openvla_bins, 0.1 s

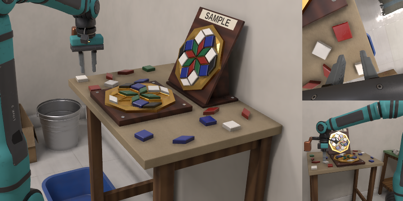R -227 -114 1537, -1 92 39, -95 11 -28, 31. Camera 579, 1 -92 -40

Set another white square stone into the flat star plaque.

124 128 136 127 125 127 71
